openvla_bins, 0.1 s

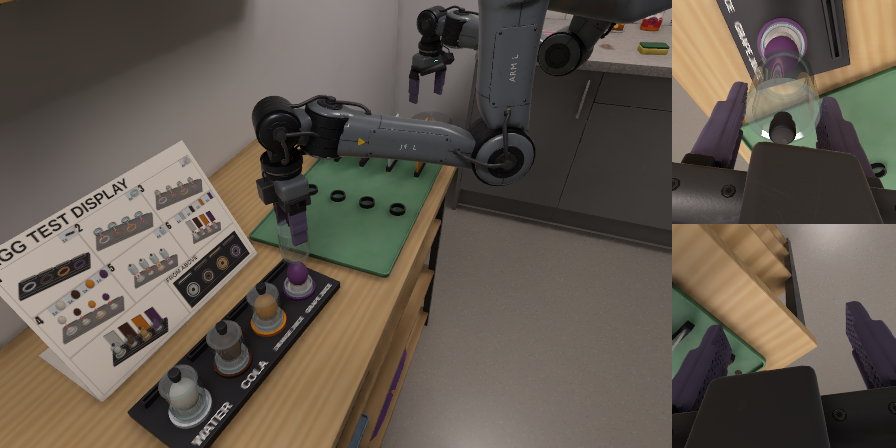R 277 -399 1314, 4 78 63, 81 -39 43, 94. L -82 7 793, 5 78 63, -49 -53 69, 57. Base. Camera 680, -4 -78 -63

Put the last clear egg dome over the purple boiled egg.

128 128 128 128 128 128 255 127 132 130 128 128 128 138 128 128 128
